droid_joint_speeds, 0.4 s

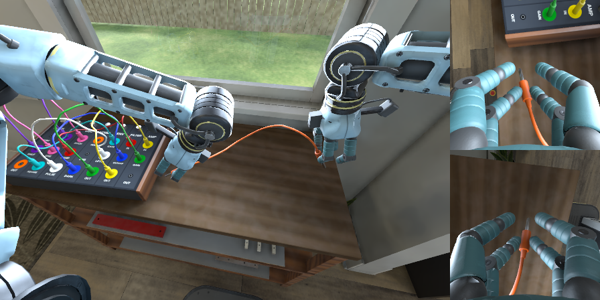R joints 127 35 -116 104 -69 91 54, 451 -175 212, 3 -23 -97, -99 -11 0, 23, tips 19 -19 131, 19 20 131, -19 13 133, -19 -12 133. L joints 124 31 -117 122 -79 101 77, 379 194 170, 8 54 -84, 100 -9 4, 23, tips 19 20 131, 19 -20 131, -19 -11 132, -19 14 134. Torso joints 600. Base. Camera 131 14 538, 66 12 -75, 18 -98 0

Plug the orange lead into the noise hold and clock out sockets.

[-0.12, -0.06, 0.36, -0.82, 0.45, 0.03, -0.97, 0.79, 0.000, 0.000, 0.000, 0.000, 0.000, 0.000, 0.000, 0.000, 0.000, 0.000, 0.000, 0.000, 0.30, 0.51, 0.50, -0.05, 0.54, -0.33, 0.17, 0.79, 0.000, 0.000, 0.000, 0.000, 0.000, 0.000, 0.000, 0.000, 0.000, 0.000, 0.000, 0.000, 0.000, 0.000, 0.000, 0.000]
